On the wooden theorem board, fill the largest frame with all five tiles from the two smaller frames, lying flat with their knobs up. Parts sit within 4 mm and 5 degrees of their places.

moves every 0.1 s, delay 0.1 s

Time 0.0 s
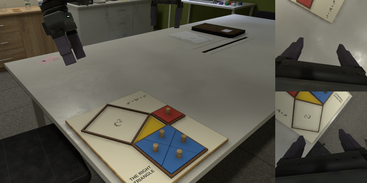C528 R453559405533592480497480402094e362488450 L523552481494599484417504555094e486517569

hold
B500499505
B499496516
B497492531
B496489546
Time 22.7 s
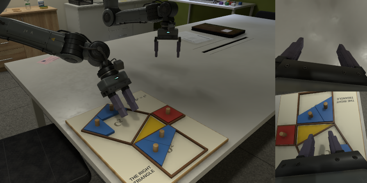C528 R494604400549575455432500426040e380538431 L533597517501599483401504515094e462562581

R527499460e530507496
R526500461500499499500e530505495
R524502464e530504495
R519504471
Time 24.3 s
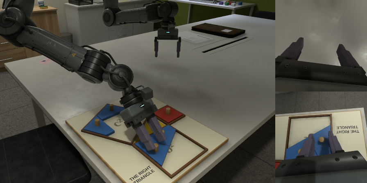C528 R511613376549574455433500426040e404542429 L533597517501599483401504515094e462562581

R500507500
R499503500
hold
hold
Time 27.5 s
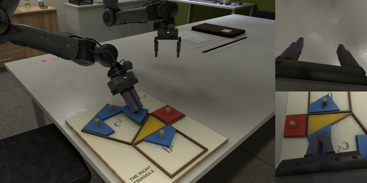C528 R497611419549574455433500426015e385541433 L533597517501599483401504515094e462562581

R500500500
hold
R500501500
R500503500
R499505500
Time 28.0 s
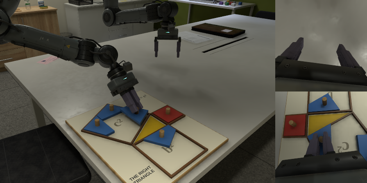C528 R497611419549574455433500426015e385542433 L533597517501599483401504515094e462562581

R499505500
R500505501
R502505501
R502504502
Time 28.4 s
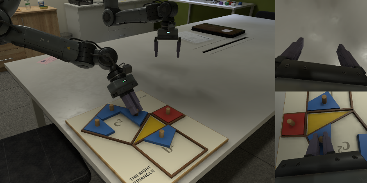C528 R497614419549574455433500426015e386542434 L533597517501599483401504515094e462562581

R501503502
R501502501
hold
hold
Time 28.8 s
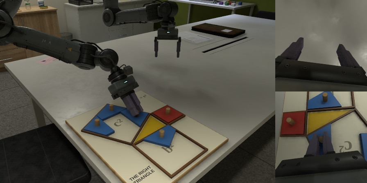C528 R497615420549574455433500426015e386543434 L533597517501599483401504515094e462562581

hold
R500501500500500500525
hold
hold
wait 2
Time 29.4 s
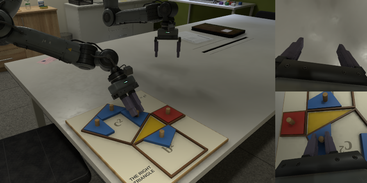C528 R497615420549574455433500426037e386543434 L533597517501599483401504515094e462562581

hold
R501494499
R501483499
R504477493e496496498
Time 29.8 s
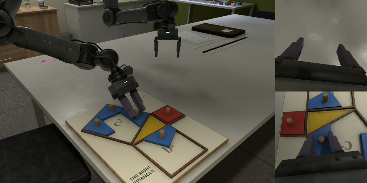C528 R498613420549574455433500426040e385542433 L533597517501599483401504515094e462562581

R511476482
R520482471500501500500
R526490462
R527497460500501500500
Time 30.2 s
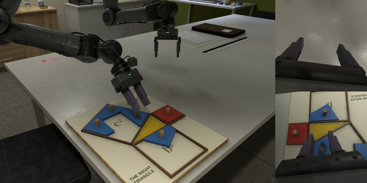C528 R504604410549574454432500426040e390543433 L533597517501599483401504515094e462562581

R525501463
R520504470501501500500e524505501
R514507478e519505503
R508508488500501500500
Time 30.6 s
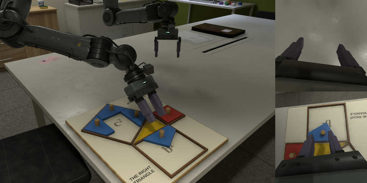C528 R514605395548575454431500427040e401545433 L533597517501599483401504515094e462562581

R503504495
hold
hold
hold
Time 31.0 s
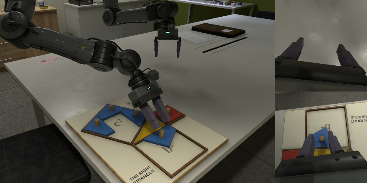C528 R515607393548575454431500428040e402545433 L533597517501599483401504515094e462562581

R503509498
R505518496
R504518497
R502514499
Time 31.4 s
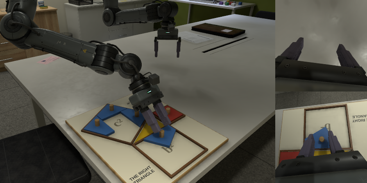C528 R517612392548575454431500428040e405545434 L533597517501599483401504515094e462562581

R500508500
hold
R500500500
hold
R500500500500500500460
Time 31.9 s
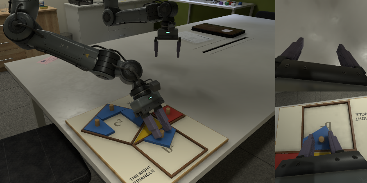C528 R517615392548575454431500428040e406546434 L533597517501599483401504515094e462562581

hold
hold
hold
hold
hold
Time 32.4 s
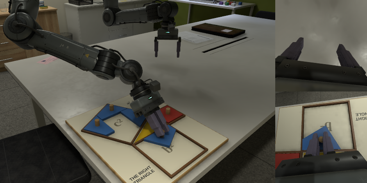C528 R517615392548575454431500428015e406546434 L533597517501599483401504515094e462562581

R500499500
R500493500
R499486500
R497477500
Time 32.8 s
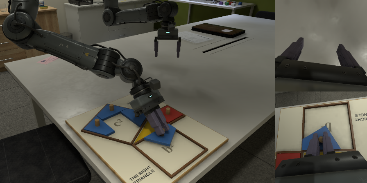C528 R517612392548574454431500428015e405545433 L533597517501599483401504515094e462562581

R491471501
R474476504e469494496
R457486506e455491497
R448495508e450485497
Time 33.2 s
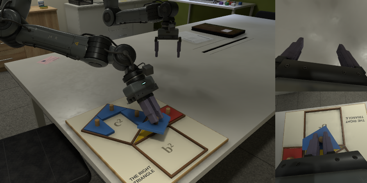C528 R506602394548575454431500428015e392542431 L533597517501599483401504515094e462562581

R450502508e453481497
R461512506e466485499
R474520504
R487521503
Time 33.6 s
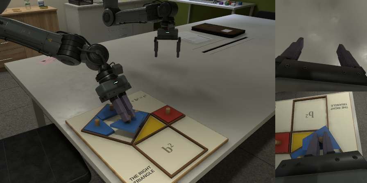C528 R488606396548575454431500428015e377536431 L533597517501599483401504515094e462562581

R496517501
R500510499
hold
hold
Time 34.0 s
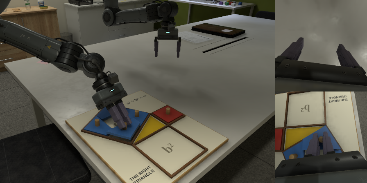C528 R487611396548575454431500428015e377537431 L533597517501599483401504515094e462562581

hold
R500501501
R500504501
R500505500
R500505500
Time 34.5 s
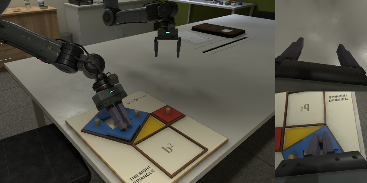C528 R487612396548575454431500428015e377537432 L533597517501599483401504515094e462562581

R500505500
R500505500
R500504499
R501503499
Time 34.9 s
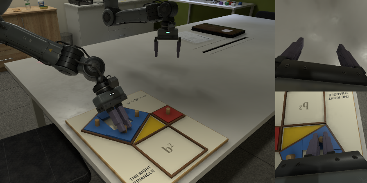C528 R487614396548575454431500428015e378538432 L533597517501599483401504515094e462562581

hold
hold
R500500500500500500525
hold
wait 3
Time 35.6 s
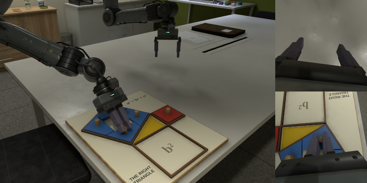C528 R488615396548575454431500428023e378538432 L533597517501599483401504515094e462562581

hold
hold
hold
R500499500
R500489500
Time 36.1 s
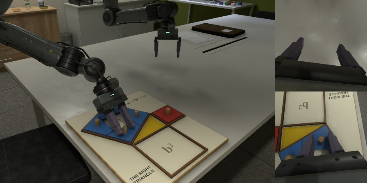C528 R488615396548575454431500428040e378538432 L533597517501599483401504515094e462562581

R503479502
R513476509500499500500
R525479519501498501500
R536487528501496501500e523516507
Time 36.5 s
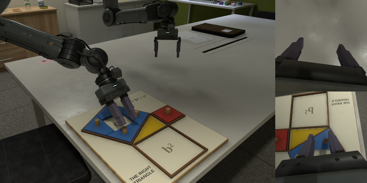C528 R493605400548575455432500427040e380538431 L533597517501599483401504515094e462562581

R542495533500495500500e530520510
R543499534500495500500
R543500533501495501500
R540501530501495501500
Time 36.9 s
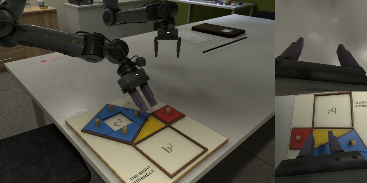C528 R512604415551576459437500422040e395546435 L533597517501599483401504515094e462562581

R536502528501495501500
R526506521501496501500
R517509514500497500500
R508507507
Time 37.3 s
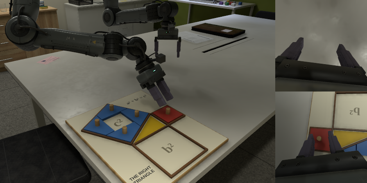C528 R524606425552577463442500418040e406549438 L533597517501599483401504515094e463562581

hold
hold
hold
R503509498e503503505
R505517496
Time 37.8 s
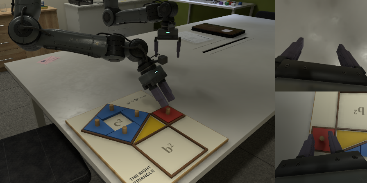C528 R525607425553576463443500418040e407549439 L533597517501599483401504515094e462562581

R504518498
R502515499501500500500
R500509499
hold
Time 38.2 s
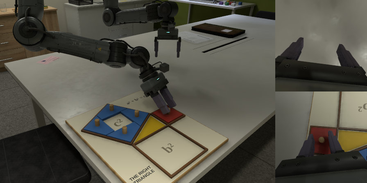C528 R526615424553577464443501418040e409550440 L533597517501599483401504515094e462562581

hold
hold
R500500500500500500460
hold
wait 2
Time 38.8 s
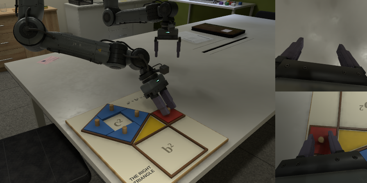C528 R526615424553577464443501418032e409550440 L533597517501599483401504515094e462562581

hold
hold
hold
hold
R500496500
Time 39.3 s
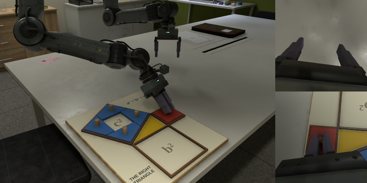C528 R526615424553577464443501418015e409550440 L533597517501599483401504515094e462562581

R500490500
R499482500
R497474499
R486474496
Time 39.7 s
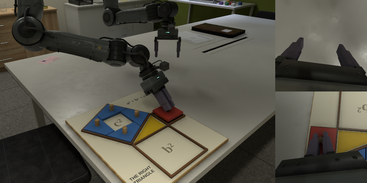C528 R526609424553577464443501418015e407549439 L533597517501599483401504515094e462562581

R471480493e469495495
R459488491e460492494
R454495489e457487492
R454499488e457483491
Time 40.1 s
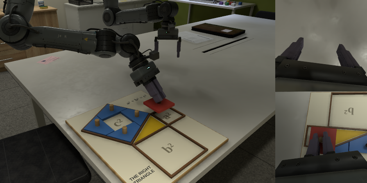C528 R512601421553577464443501418015e391545436 L533597517501599483401504515094e462562581

R455500488e458479491
R455501489e460476491
R454503489
R461510491
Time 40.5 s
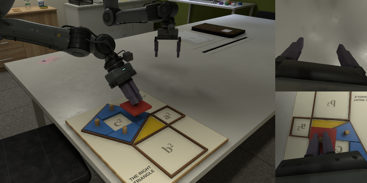C528 R492602416553577464443501418015e373534431 L533597517501599483401504515094e462562581

R473518493
R486521496
R495518499
R499512500
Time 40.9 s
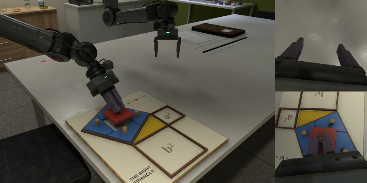C528 R481609413553577464443501418015e369532431 L533597517501599483401504515094e462562581

R500505500
hold
hold
R500501500
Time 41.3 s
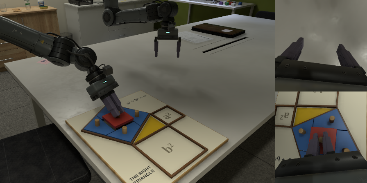C528 R481611413553577464443501418015e369532432 L533597517501599483401504515094e462562581

R500504500
R500505500500499500500
R500505500
R500504499
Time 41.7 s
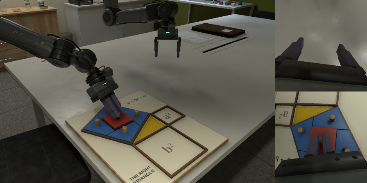C528 R481613413553577464443501418015e370533432 L533597517501599483401504515094e462562581

R500504500
R500504500
R500503500
R500502500
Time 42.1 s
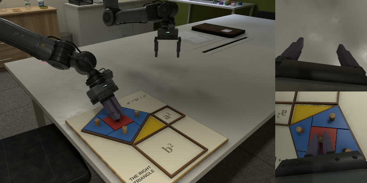C528 R481615413553577464443501418015e370534433 L533597517501599483401504515094e462562581

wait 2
R500501500500500500540
R500501500500500500540
R500501500500500500540
R500501500500500500540
R500501500500500500540
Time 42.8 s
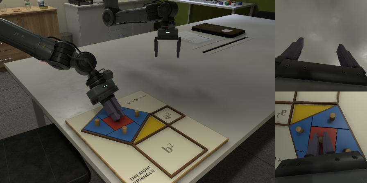C528 R481615413553577464443500418025e370534433 L533597517501599483401504515094e462562581

R500500500500500500531
hold
hold
R500494500
